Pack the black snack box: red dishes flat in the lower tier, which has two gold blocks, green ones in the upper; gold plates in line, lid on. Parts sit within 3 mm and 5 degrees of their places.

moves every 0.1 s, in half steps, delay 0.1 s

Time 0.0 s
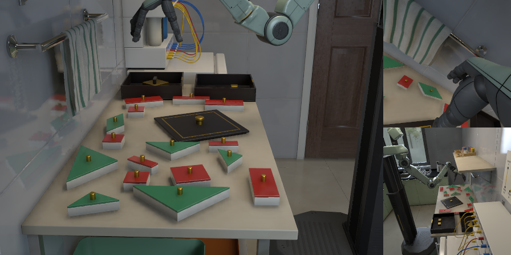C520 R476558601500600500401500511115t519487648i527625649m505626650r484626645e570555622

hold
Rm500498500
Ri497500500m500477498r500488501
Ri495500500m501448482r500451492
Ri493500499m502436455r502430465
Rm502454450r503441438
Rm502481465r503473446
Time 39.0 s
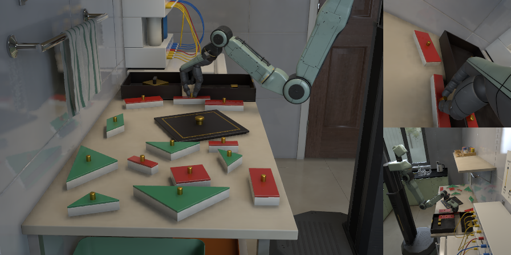C520 R502626683500600500416500554001t519540648i522567650m508553582r487549573e600613650

R500432500
R502428502m500501497r500501497
R506440506
R521464521
R538486540
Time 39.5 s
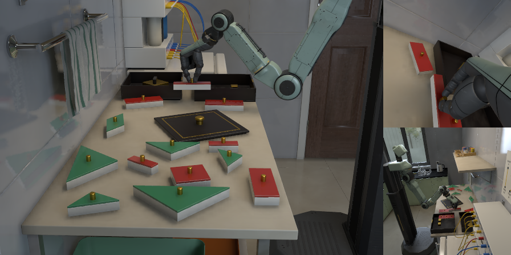C520 R502610684500600500416500554001t519540648i522567650m508554577r487551568e591610653

R557498561500502500500
R572500577500504500500
R576500582500504500500
R571500575500504498500
R553502557
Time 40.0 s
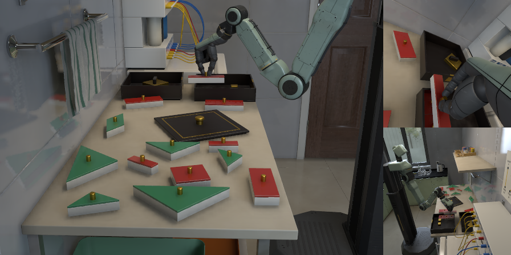C520 R519608701499600500417499556001t519540648i522567650m508554577r487551568e599612659

R534506536
R517508517
R506508506
hold
hold
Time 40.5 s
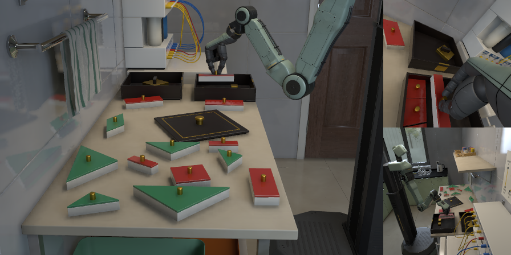C520 R528610710500600500418500557001t519540648i522567650m508554577r487551568e604613661

hold
R496512500
R494524502502500502500
R490528502
R488528501
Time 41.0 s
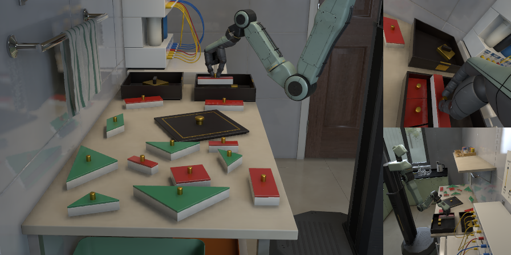C520 R526613711499600501418499557001t519540648i522567650m508554577r487551568e605614660

R492524502
R498518500
R500514500
R500514500
hold
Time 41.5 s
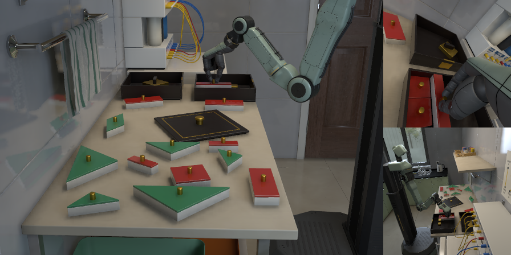C520 R525619711499600501418499557001t519540648i522567650m508554577r487551568e608615658

hold
hold
R500508500498500502500
R500516498
R500520498498502500500
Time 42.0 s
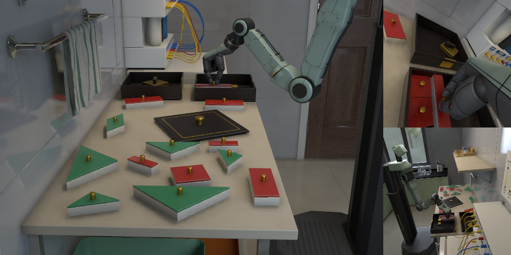C520 R525621711499600500418499557001t519540648i522567650m508554577r487551568e609615657

R500518498
R500514498500500500500
R500508498
hold
Rt502510498m500500499r500501499
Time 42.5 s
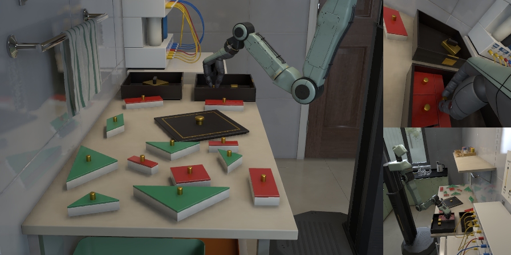C520 R525625710499600499418499557001t519540648i522567650m508554577r487551568e611616655

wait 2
R500502500t502507498i501494498
Rt500502499i500498499
Rt500499500i500501500
R500500500
R500490500t500499500
R500480500t500499500i500501500
R500470492500498500500t500497500i499503500
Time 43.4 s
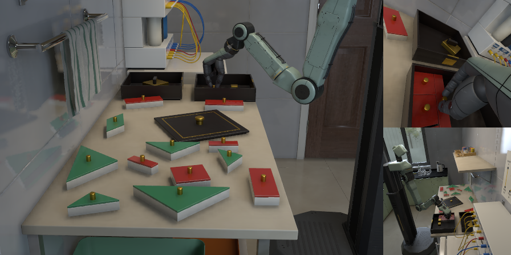C520 R525624710499600499418499557004t519538649i522568650m508554576r487552567e611615655

R501466478t501494500i499509500m500499503r500498504
R500476452500494500500t501491500i499512500m500500505r500497507
R499492426500490500500t501492500i499511500m500497507r500497508
R501500402500488498500t500496500m500499508r500499507
R501500386500486500500t500499500m500501505r500500505
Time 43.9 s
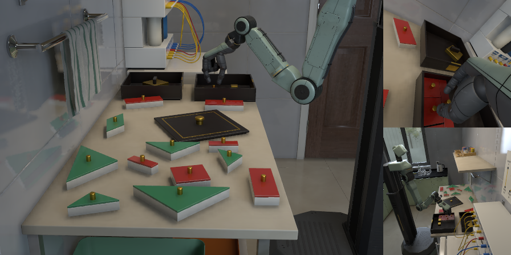C520 R525618700499600500415499553018t520530649i521580650m508552581r487549574e610616653

R502500380498486500500t500501500m500502504
R502500378498486500500m500500503r500500502
R502500378498486500500m499500503
R502500378498486500500
R500500378498484498500
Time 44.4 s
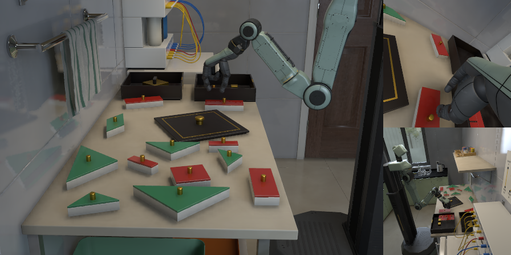C520 R525618667499600500409499542019t520529649i520583650m508552588r487549579e618618644

R500500380498484498500m500500501
R500502380498484500500
R500502378498484500500
R502500378498486500500
R500500378498486500500
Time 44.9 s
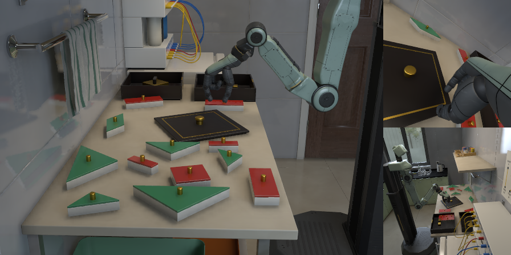C520 R526618637499600501405499530019t520529649i520583650m508552589r487549580e620618639

R500500378498484500500
R500500378498484498500
R500500378498486498500
R500500378498486500500
R500500378498484500500
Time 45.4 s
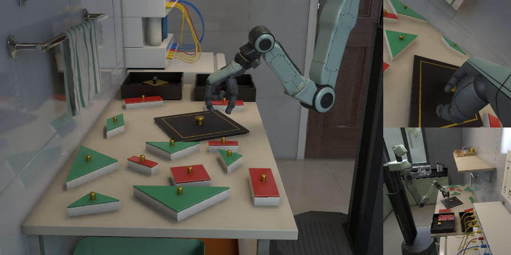C520 R526618599500600501401500515019t520529649i520583650m508552589r487549580e613616631

R502498380498486500500
R501498388498486500500
R499500400498488500500
R499506426498490500500
R498512452
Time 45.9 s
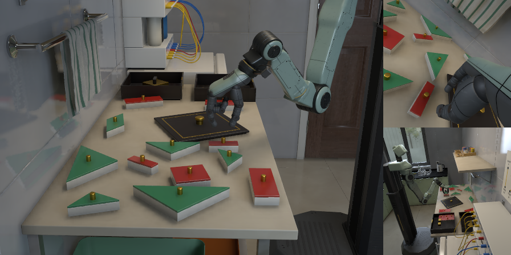C520 R526618570500600501400500503019t520529649i520583650m508552589r487549580e606613618

R499514478
R498514494498498500500
hold
hold
hold
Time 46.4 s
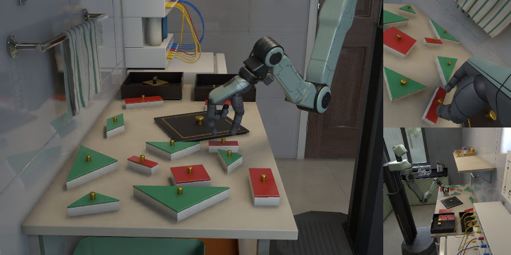C520 R526621561500600501400500499019t520529649i520583650m508552589r487549580e606612616

R500512500498500500500t500504500i500495500
R500524502t500505500i500494500
R500524502t499505500i500494500
R500518500t500505500i501494500
R500510500t500504500i501494500
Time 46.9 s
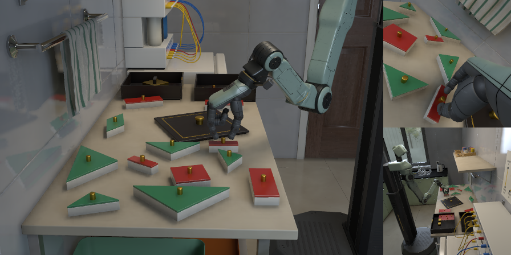C520 R526624561500600500400500499013t520533649i520578650m508552589r487549580e607613618

R500504500t500504500i501494500
Rt500504500i501494500
Rt500505500i501494500
Rt500505500i501494500
Rt500502499i500497499
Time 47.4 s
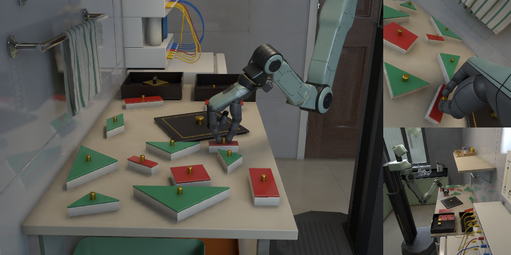C520 R526626561500600500400500499002t520540649i522569651m508552590r487549580e608613619

Rt500506498i500493497m500500498r500500498
Rt501509497i501490496m500500496r500500496
hold
Rt501510497m500500496r500500496
Rm500500496r500500497
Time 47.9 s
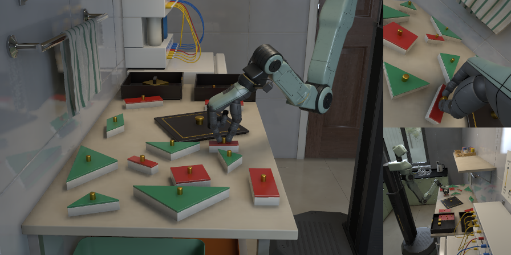C520 R526626561500600500400500499000t520541649i522568650m508553586r487549576e608613619

R500498500m500500496r500500497
R500490500m500500496r500501497
R500476504
R499452516500502500500m500500496r500501497
R498432534
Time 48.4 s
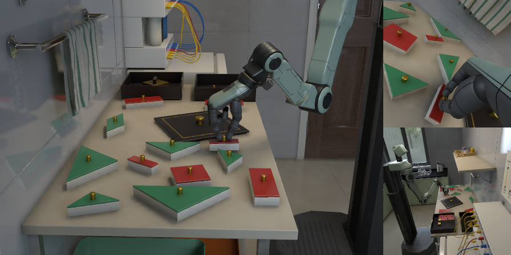C520 R526624562500600500400500499000t519541648i522568650m508553580r487549571e607613618

R497428564m500500497r500501497
R496440592m500501498
R495464612500502498500
R494486622
R494498626502502500500
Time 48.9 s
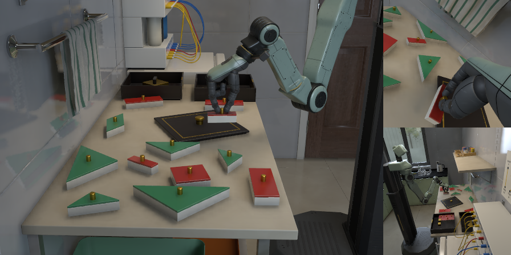C520 R525608581500600499400500501001t519541648i522568650m508554576r487551568e603613622

R494500624502502500500
R494500622502502500500
R494500620502504500500
R495500616
R495500614
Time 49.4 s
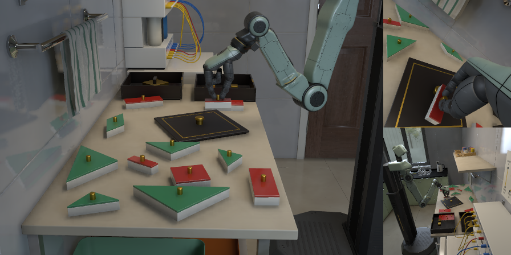C520 R524608616500600499400500502001t519541648i522568650m508554576r487551568e608616635

R495500614502502500500
R495500612
R495500612502502500500
R495500612502504500500
R495500614
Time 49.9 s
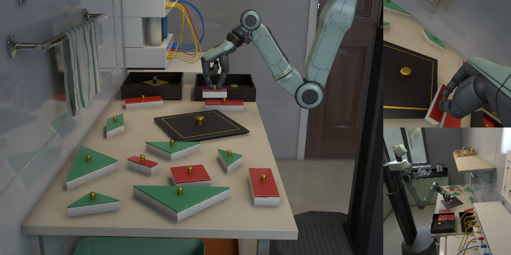C520 R523608647500600499400500504001t519541648i522568650m508554576r487551568e608616644

R494500620
R494498622502502500500
R494498624502504500500
R494500624
R494500622502502500500
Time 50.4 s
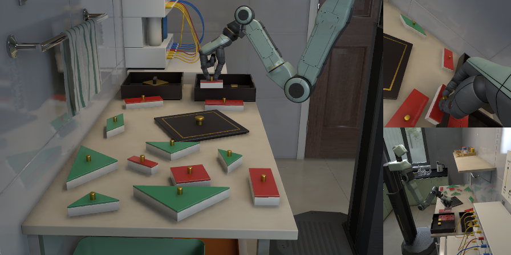C520 R521608681500600499400500506001t519541648i522568650m508554576r487551568e603613656

R494498620
R495498614502502500500
R495500596502504500500
R497504568
R496506540
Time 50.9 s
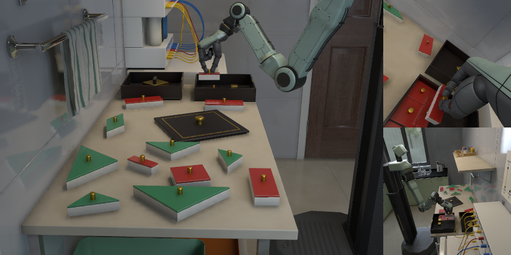C520 R520608711500600499400500507001t519541648i522568650m508554576r487551568e597608672

R497508516
R500508504
hold
hold
R500500498502500500500
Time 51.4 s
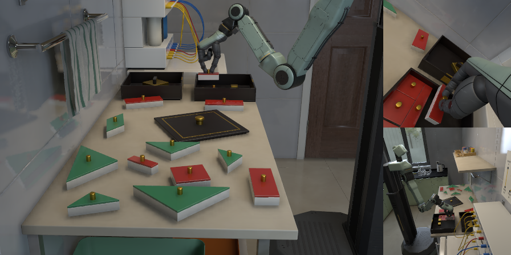C520 R520610719500600500400500508001t519541648i522568650m508554576r487551568e597607674

hold
hold
R498510500500496502500
R498522500500494504500
R498528500
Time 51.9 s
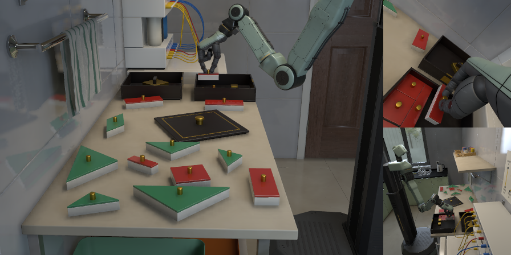C520 R519611719499600500400499507001t519541648i522568650m508554576r487551568e598607674

R496528500500498502500
R496528498
R498528500
R500526498
R498522498
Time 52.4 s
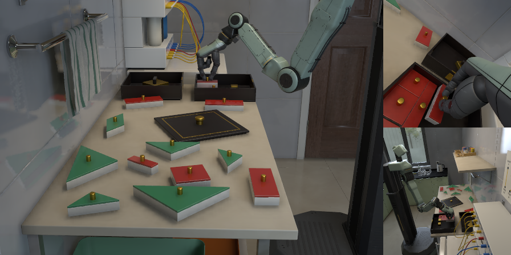C520 R519619718498600500400498505001t519541648i522568650m508554576r487551568e601609671

R496520494
R496516494
R498512496
R500508498
hold
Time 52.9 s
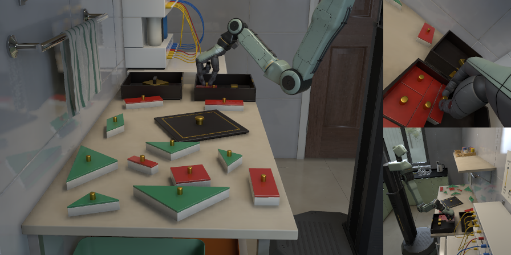C520 R518624717498600500400498505001t519541648i522568650m508554576r487551568e602611669

hold
hold
R500500500t501505499i501495499
R500502500t499500500i500499500
Rt500499500i500501500
R500498500
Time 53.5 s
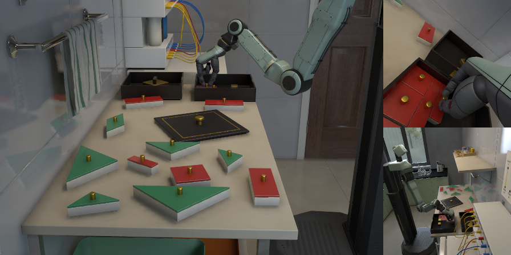C520 R518625717498600500400498505002t519540649i522569651m508554576r487551568e603611668

R500488500t500499500i500501500
R498476500
R490462494t500495499i499505499m500500501r500500501
R477458485500502498500t500492500i498510499m500501504r500498506
R449472468500504498500t500489500i498512499m500499508r500497507
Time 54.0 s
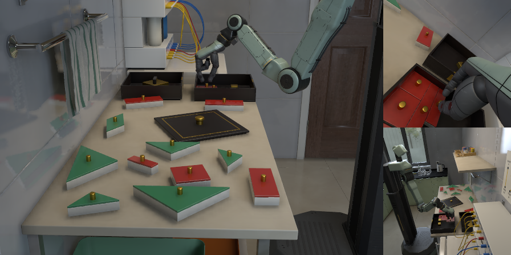C520 R516619716498600500400498505007t519537648i521572650m508554577r487551568e601610670

R424490450500506500500t501493500i499509500m500499505r500498508
R407500438500508500500t500498500m500499507r500500506
R395500431500508500500t500501500m500498505
R391500429500508500500r500500502
R391498429500510500500m500500503r500500501
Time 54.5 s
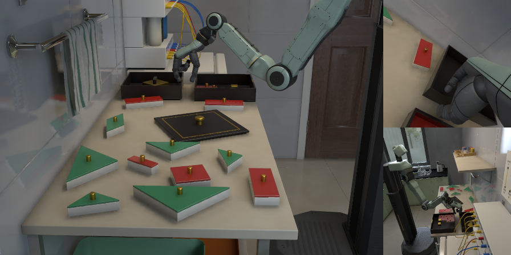C520 R493616701500600500401500512019t519529648i520583650m508552587r487548579e588606667

R391498429500510502500r500500501
R393500429500508502500
R397500431500508502500
R405500437500508502500
R426510452502506502500
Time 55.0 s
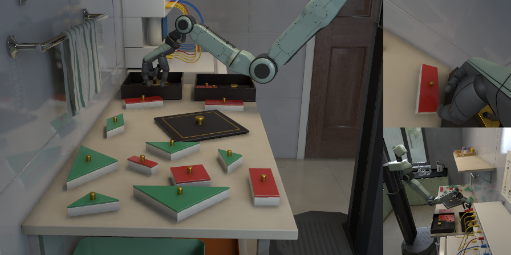C520 R463616682501600500402501520019t519530648i520583650m508552589r487548580e570597660

R451520470502504502500
R477522487
R494518496
R500512500
hold
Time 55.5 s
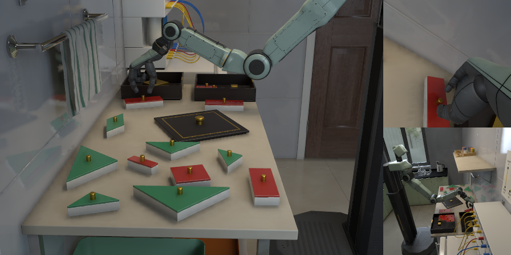C520 R454621676501600500403500523019t519530648i520583650m508552589r487548580e563592656

hold
hold
R502512502t500503500i500497500
R502524502498500500500t500504500i500496500
R500524502t500504500i500496500
R500518502t500504500i500495500
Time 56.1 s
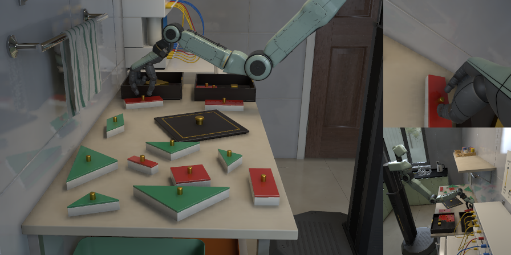C520 R454624676500600500403500522015t519532648i520581650m508552589r487548580e564593656

R500510500t500503500i501495500
R500504498t500503500i501495500
Rt500503500i501495500
R500500500t500504500i500496500
Rt500504500i500495500
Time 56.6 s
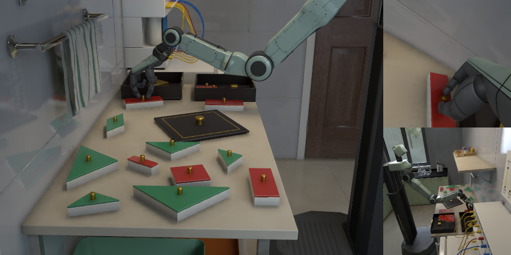C520 R454626676500600499403500522007t520537648i521574650m508552589r487548580e565593656

Rt500504500i500495500
Rt500504500i501495500
Rt500501500i500498500
Rt500504498i501495498m500500499r500500499
Rt500508497i501492497m500500496r500500496
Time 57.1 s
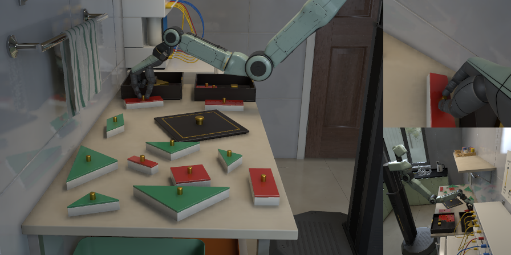C520 R454626676500600499403500522001t520540649i521569651m508552589r487548580e565593656

Rt501509497
R500498500i502492498m500500496r500500496
R500488500m500500496r500500497
R500472500i501492497m500500496r500500497
R500446500m500500496r500501497
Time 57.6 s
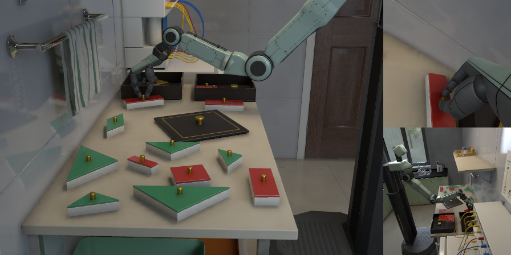C520 R454625676500600499403500523000t520541648i522568650m508552583r487548574e565593656

R502426500
R504426502m500500496r500501497
R510442508500502500500
R527468525500504500500m500501497r500501497
R548488544500508500500
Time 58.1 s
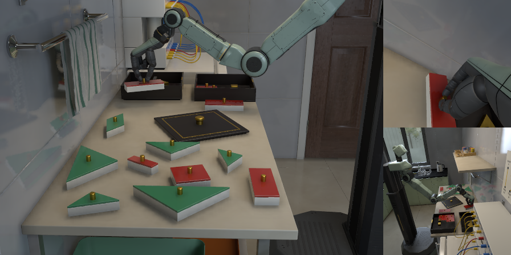C520 R456608678499600500403499524000t520541648i522568650m508553578r487550570e561590657

R571498563500510498500
R588498578500512498500m500501499r500501499
R594498585500514498500
R596500587500514498500
R596500587500512498500
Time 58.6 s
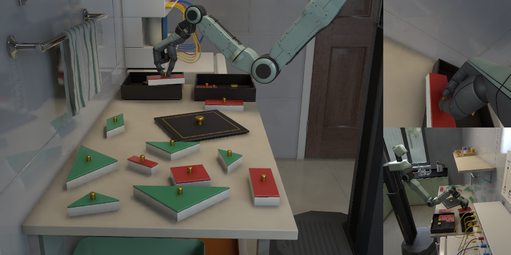C520 R478608697499600500406499534001t520541648i522568650m508554576r487551568e573598664

R598500585500514498500
R598500587500514498500
R596500587500514498500
R596500587500514498500
R596500587500514498500
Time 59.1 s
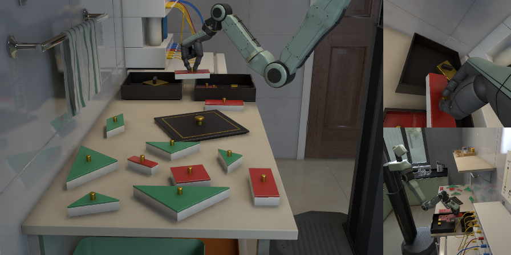C520 R505608721499600500411499546001t520541648i522568650m508554576r487551568e587604671

R594500583500512498500
R585498576500512498500
R563502557500510498500
R542504536502506498500
R521508517
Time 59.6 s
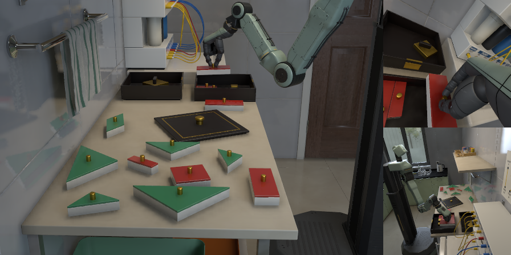C520 R527608740500600499417500555001t520541648i522568650m508554576r487551568e598606678

R506508506
R500506500500500500500
hold
R500498500
hold
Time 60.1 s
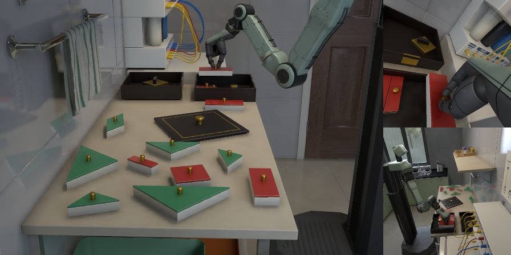C520 R529610742500600500417500556001t520541648i522568650m508554576r487551568e600607678

hold
hold
R498510500
R496522502502500502500
R494528506
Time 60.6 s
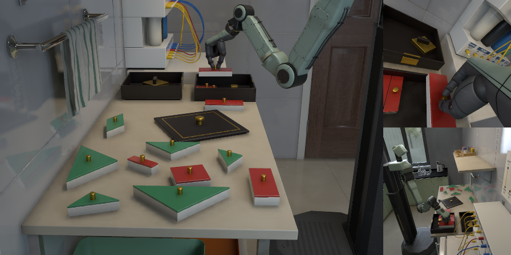C520 R529611742500600500417500556001t520541648i522568650m508554576r487551568e600607678

R494530508
R496528504
R500528500
R500524500
R500522502
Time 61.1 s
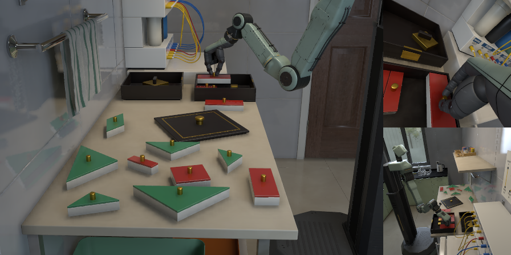C520 R527620743499600501417499556001t520541648i522568650m508554576r487551568e602609675

R498518504
R496516504
R496510502
R498506500
R500502500
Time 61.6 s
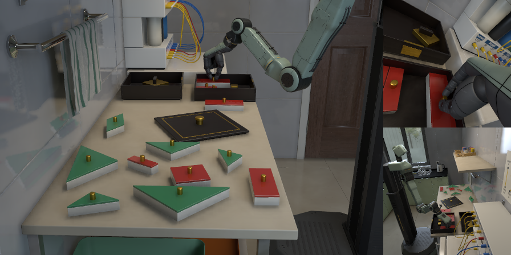C520 R527624744499600501417499556001t520541648i522568650m508554576r487551568e603609673

R500500500
hold
Rt502509498
R500500500t502507499i501494499
Rt500502500i500498500
R500502500t500500499i500500499
Rt500499499i500501499
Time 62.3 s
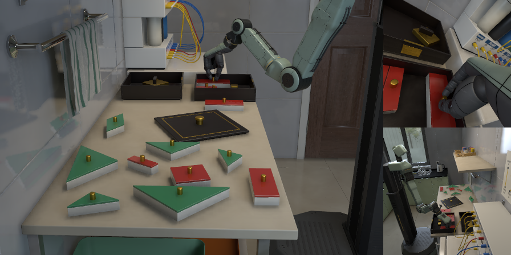C520 R527625744499600501417499556001t520541649i522568650m508554576r487551568e603609673

R500500500
R500490500t500499500i500501500
R500480498t500497500i499503500
R500470490t500492500i499508500m500499503r500499503
R501464480500498500500t500490500i498512500m500499504r500498507
